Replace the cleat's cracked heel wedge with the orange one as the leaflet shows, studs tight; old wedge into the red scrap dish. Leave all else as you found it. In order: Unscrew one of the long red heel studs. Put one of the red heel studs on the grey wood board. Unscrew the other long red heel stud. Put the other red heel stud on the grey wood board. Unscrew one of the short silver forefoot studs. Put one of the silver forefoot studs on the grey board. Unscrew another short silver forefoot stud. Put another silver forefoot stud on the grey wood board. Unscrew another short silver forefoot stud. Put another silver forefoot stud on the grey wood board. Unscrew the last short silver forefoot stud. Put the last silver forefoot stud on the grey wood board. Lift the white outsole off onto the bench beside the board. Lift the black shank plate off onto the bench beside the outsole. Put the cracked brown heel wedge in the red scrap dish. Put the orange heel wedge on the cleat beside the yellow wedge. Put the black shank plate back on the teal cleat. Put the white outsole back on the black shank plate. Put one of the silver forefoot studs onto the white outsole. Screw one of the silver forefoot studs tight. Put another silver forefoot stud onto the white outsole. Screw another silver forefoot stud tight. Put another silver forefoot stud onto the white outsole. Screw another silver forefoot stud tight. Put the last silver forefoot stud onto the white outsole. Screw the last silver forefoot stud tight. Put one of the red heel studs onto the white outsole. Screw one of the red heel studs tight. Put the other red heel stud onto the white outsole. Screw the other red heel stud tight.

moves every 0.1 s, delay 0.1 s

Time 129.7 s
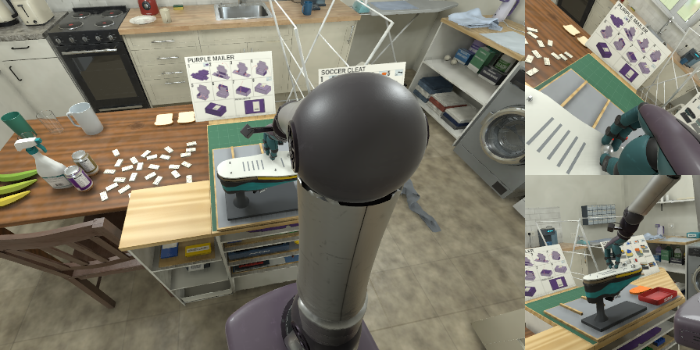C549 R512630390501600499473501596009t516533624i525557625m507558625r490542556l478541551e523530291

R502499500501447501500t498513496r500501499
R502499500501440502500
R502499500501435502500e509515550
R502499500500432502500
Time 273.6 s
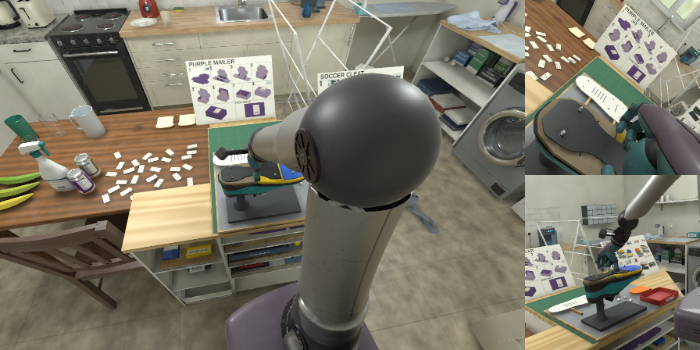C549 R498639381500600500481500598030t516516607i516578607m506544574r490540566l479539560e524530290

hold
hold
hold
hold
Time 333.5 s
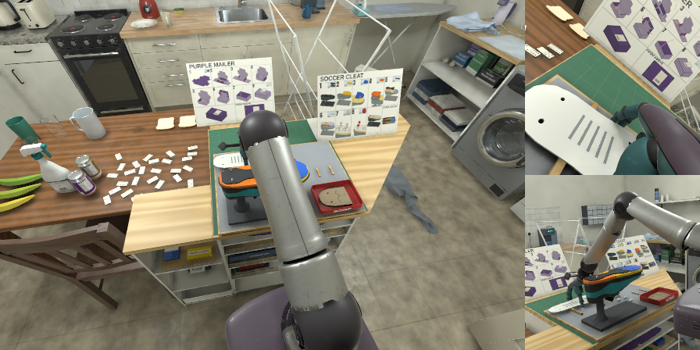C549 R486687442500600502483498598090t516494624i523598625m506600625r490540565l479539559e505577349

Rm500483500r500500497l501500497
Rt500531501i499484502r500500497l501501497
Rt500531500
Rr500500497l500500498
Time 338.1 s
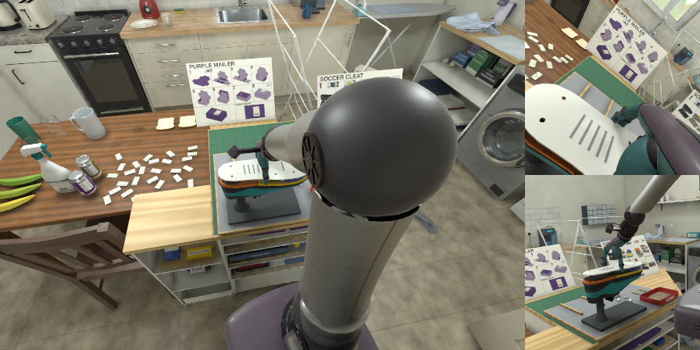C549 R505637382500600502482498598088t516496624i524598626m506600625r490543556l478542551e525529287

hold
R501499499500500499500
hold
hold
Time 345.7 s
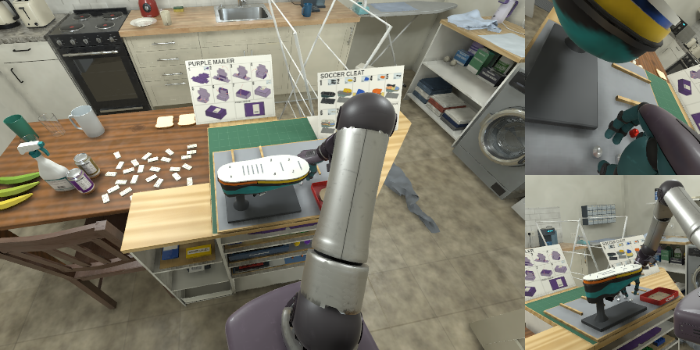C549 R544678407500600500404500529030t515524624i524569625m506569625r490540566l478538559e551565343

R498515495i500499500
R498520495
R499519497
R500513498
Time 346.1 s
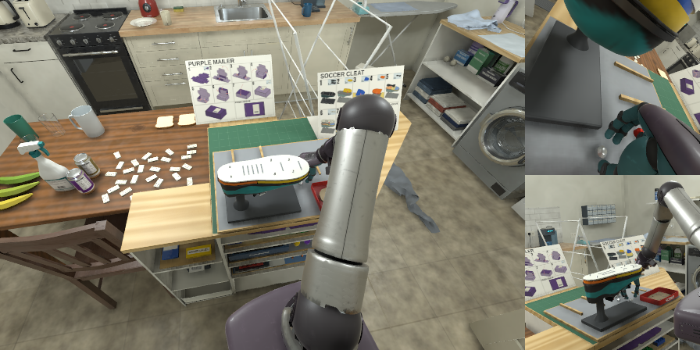C549 R543681406500600500404500529029t515525624i524568625m506569625r490540566l478538559e552566344

hold
hold
hold
Rt500504500i500496500m500496500
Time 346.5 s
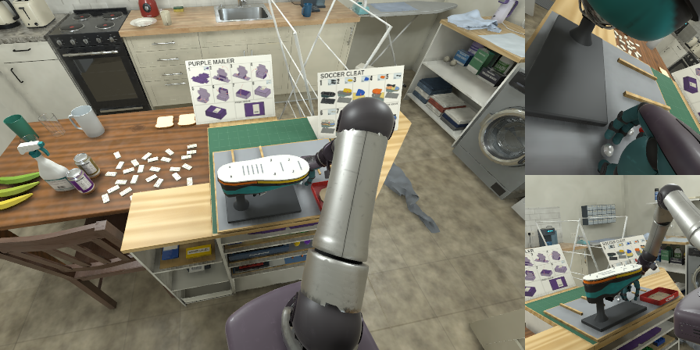C549 R543685406500600500404500529028t515525624i524568625m506569625r490540566l478538559e552568345

hold
Rt500505500i500496500m500495500
Rt500505500i500495500m500495500
R499500499500500500500t500506500m500495500
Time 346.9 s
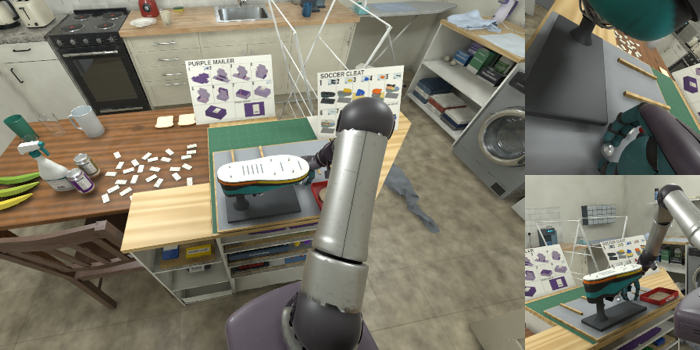C549 R543685406500600500404500529023t515527625i524564625m506564625r490540566l478538559e552568345

Rt500506499i500495500m500495500
Rt500508499i500495500m500495500
Rt500507499i500495500m500495500
Ri500495500m500495500
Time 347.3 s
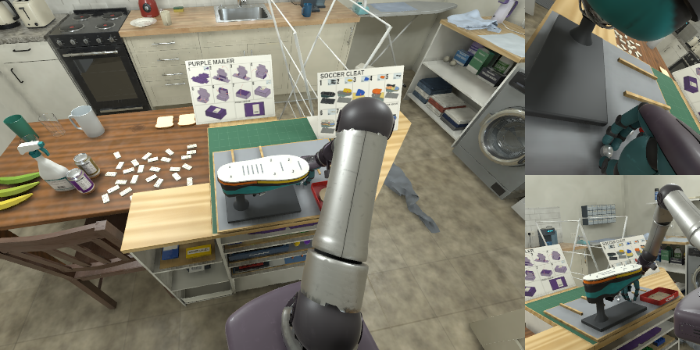C549 R543685406500600500404500529013t515530625i524558626m506558625r490540566l478538559e552568345

Rt500504499i500499499m500499499
Rt501509497i499497498m500498498r500500498l501501499
Rt501514496i499496498m499496497r500500497l501501497
Ri499495498
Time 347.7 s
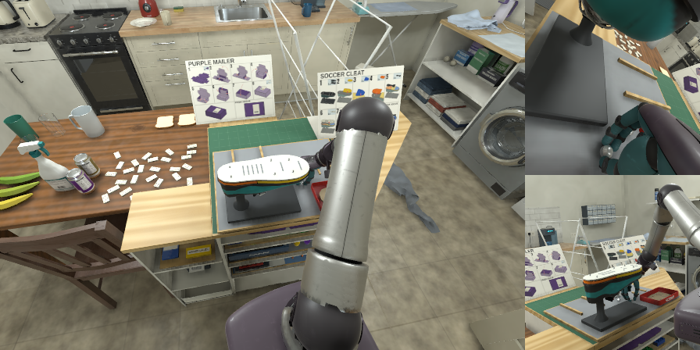C549 R543685406500600500404500529012t515531625i524557625m507557625r490540565l479539559e552568345

Ri499494498r500500497l501500497
Rr500500497l501500498
Rl500500498
Rr500500497l500500498
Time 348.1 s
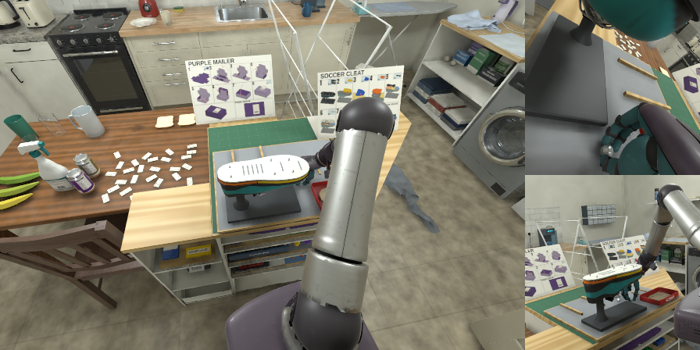C549 R543685406500600500404500529010t515532624i524558625m506557625r490540562l479539555e552568345

hold
Rr500501497l500501498
hold
R500499499
R500492499r499501498l500501498
R500483499
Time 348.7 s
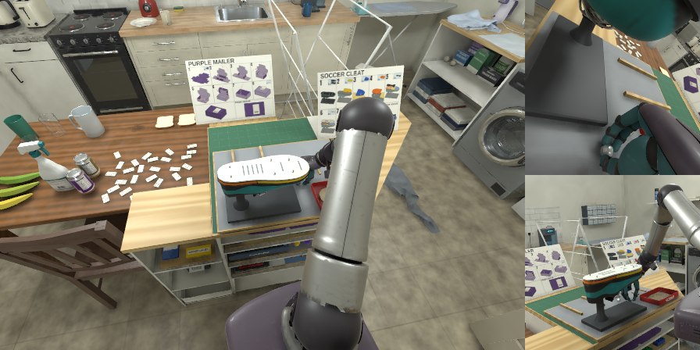C549 R543685406500600500404500529010t515532624i524558625m506557625r490541558l479540552e552568345

R500466499500499500500
R500451499500497500500i498493498r500502499l500501500e489476485
R500434499500494500500e486470479
R499422499500492500500e485468476
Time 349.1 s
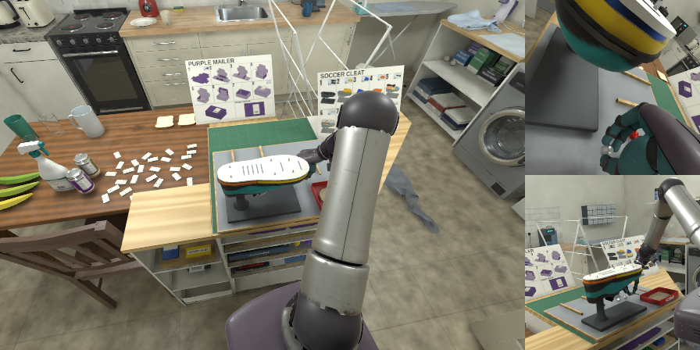C549 R543674406500600500404500527010t515532624i524558625m506557625r490543556l478542551e551563342

R500413499500490500500
R499410498500488500500
R495413494499481500500
R489420489499471500500
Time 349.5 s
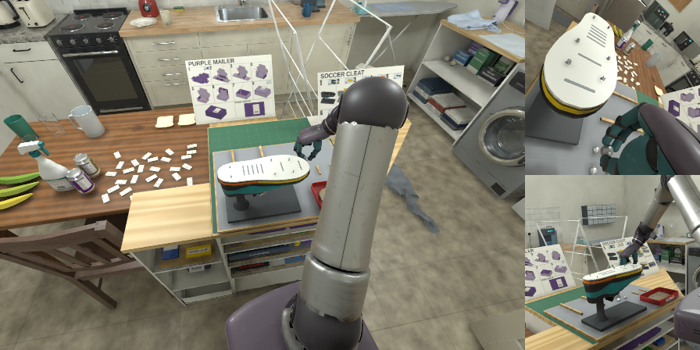C549 R543646406500600501401500516010t515532624i524558626m506557625r490543556l478542551e546553334

R480439481499457500500
R473460474499446500500
R468480469499438500500e483505509
R467492469499437500500
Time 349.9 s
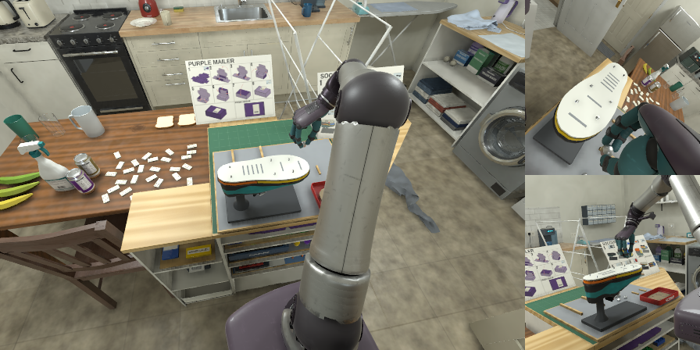C549 R537627400500600501405500469010t515532624i524558626m506557625r490543556l478542551e544549330

R470502472499442500500
R476509477499450500500
R485515485499464500500
R492517492499476501500
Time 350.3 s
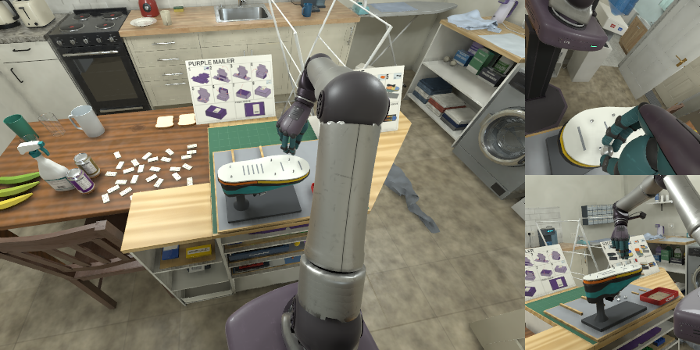C549 R528627392500600501442501419010t515532624i524558626m506557625r490543556l478542551e538550332

R497513497
R499507498500494500500
R501502499500498500500
hold
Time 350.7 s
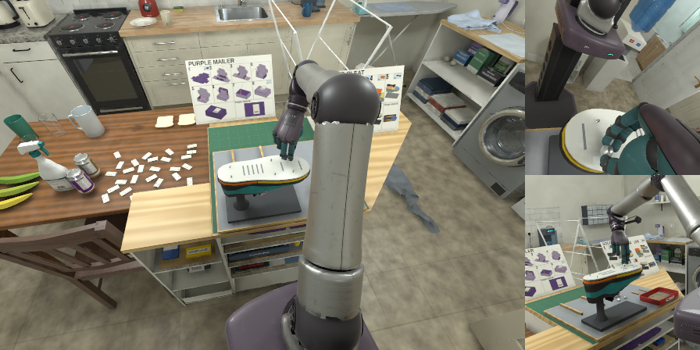C549 R526631391500600500455500411010t515532624i524558626m506557625r490543556l478542551e536552334

hold
R500500499
Rm501497499
hold
R501500499
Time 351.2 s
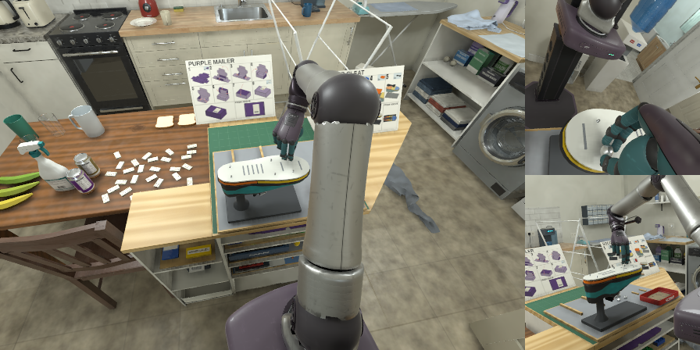C549 R526632391500600500455500411010t515532624i524558626m506557625r490543556l478542551e536552334

R501500499
hold
hold
R499501499
R498501498
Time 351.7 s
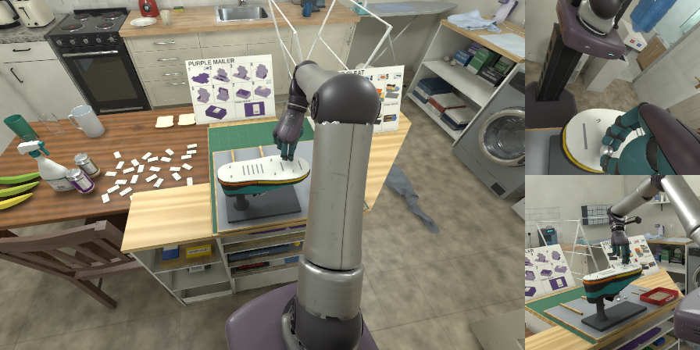C549 R527632391500600500455500411010t515532624i524558626m507557625r490543556l478542551e536552334

R498501498
R499501499
hold
R500501500
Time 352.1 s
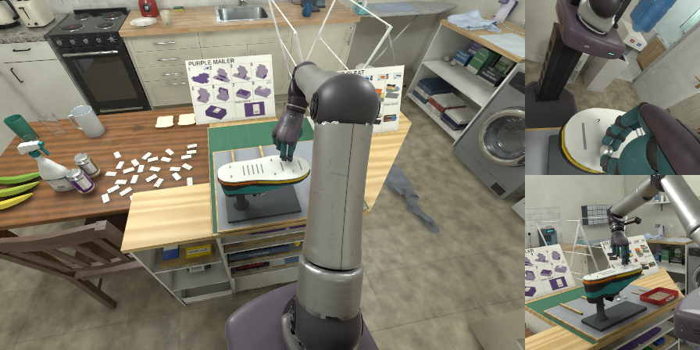C549 R526632391500600500455500411010t515532624i524558626m507557625r490543556l478542551e536552334

R499501499
hold
R500500497
hold
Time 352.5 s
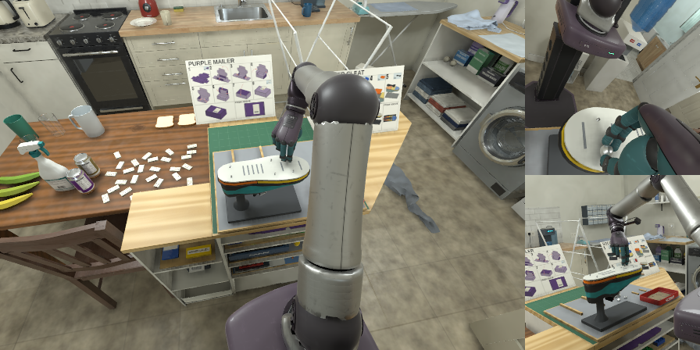C549 R526633391500600500455500411010t515532624i524558626m507557625r490543556l478542551e536552335

R502500498
hold
R502500500
hold
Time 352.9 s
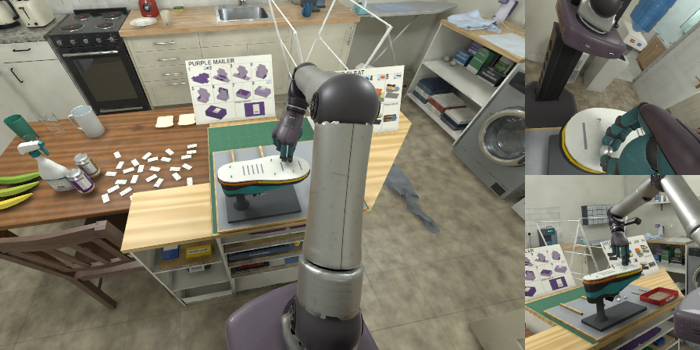C549 R526633390500600500455500411010t514532624i524558626m507557625r490543556l478542551e536552334

hold
R500499499
hold
hold
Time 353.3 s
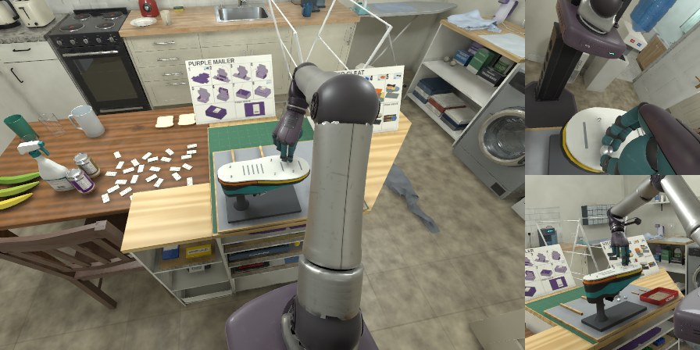C549 R526633391500600500455500411010t514532624i524558626m507558625r490543556l478542551e536552335

hold
R500500499t502511497i498492497
R500501499
R500502499
R500502498500501500500
R500502499500506500500
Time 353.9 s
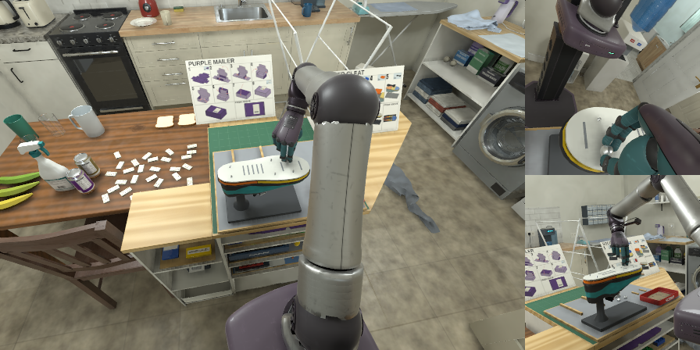C549 R526633391500600500455500411010t515532624i523558626m507558625r490543556l478542551e536552335

R500501499500514500500
R500501499501531500500
R500501499501549500500
R500501499500562500500e506478472
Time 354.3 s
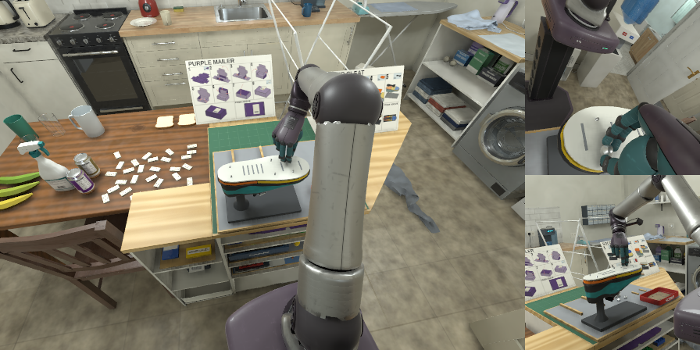C549 R526634391500600500443500418010t514532624i523557625m507557625r490543556l478542551e537551334

R500500499500568500500
R500500499500571500500
R500500499500571501500
R501500499501571501500
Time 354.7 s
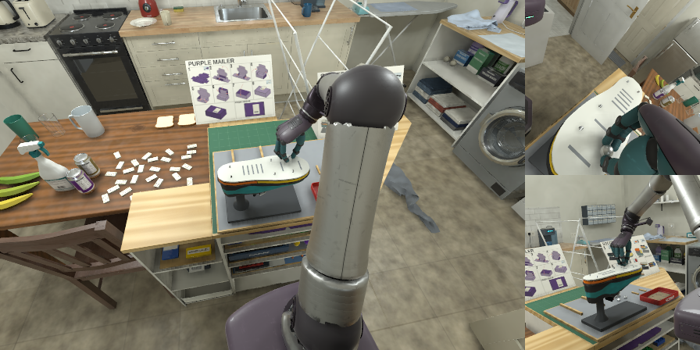C549 R526634391501600500403501475010t514532624i523557625m507557625r490543556l478542551e538543324

R501500499501571501500t504512496m499497499
R501500499501572500500
R501501499500570500500
R501500498500563500500
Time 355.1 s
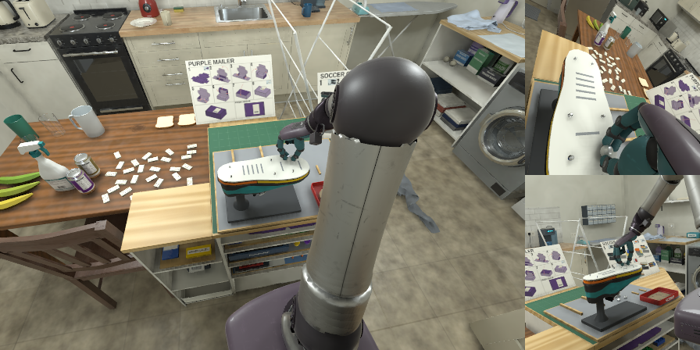C549 R526634391500600500414500552010t515532624i523557625m506557625r490543556l478542551e535535308

R501500498501555500500
R501500498501548500500
R500500498501543499500
R500500498501538499500
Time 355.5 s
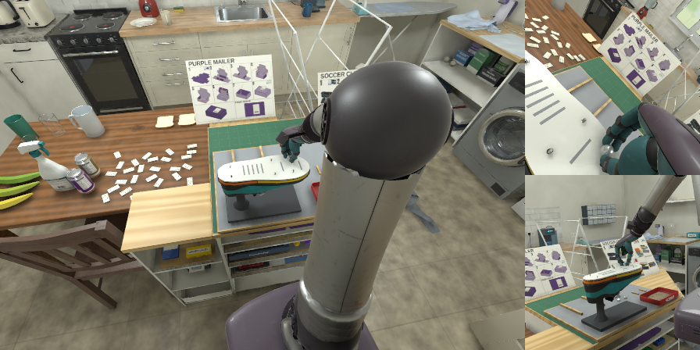C549 R526634391500600499464501593010t515532624i523558625m506557625r490543556l478542551e530531296

R500501499501534500500t502510498m500496499
R500500499501532500500
R500501499500533500500
R500501498500536499500e450509498
